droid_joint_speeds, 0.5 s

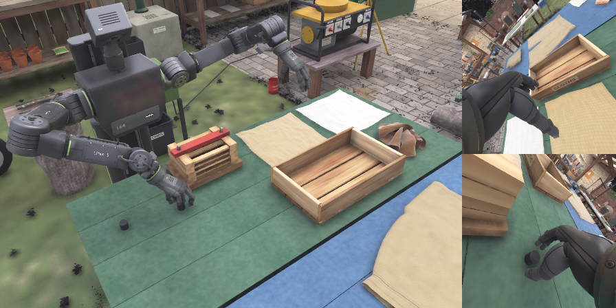R joints 114 34 -126 111 74 -31 44, 507 -49 27, 0 0 -100, 71 71 0, 48, tips 12 9 105, 20 69 106, 5 70 105, -8 34 56, -18 33 50. L joints 156 80 -129 100 -93 81 -151, 477 455 251, 0 -1 -100, -98 -21 0, 81, tips 13 10 103, 18 -89 104, 3 -90 105, -11 -90 102, -24 -88 86. Torso joints 581. Base. Camera 1329 -386 858, -67 44 -60, 59 80 -6

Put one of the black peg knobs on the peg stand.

[-0.03, 0.00, 0.00, -0.01, -0.03, 0.01, 0.01, 0.41, 0.000, 0.004, 0.000, 0.000, -0.002, 0.000, 0.000, -0.003, 0.000, 0.000, 0.000, 0.000, 0.000, 0.000, 0.000, 0.00, 0.00, 0.00, 0.00, 0.00, 0.00, 0.00, 0.00, 0.000, 0.000, 0.000, 0.000, 0.000, 0.000, 0.000, 0.000, 0.000, 0.000, 0.000, 0.000, 0.000, 0.000, 0.000, 0.000, 0.000, 0.000, 0.000]
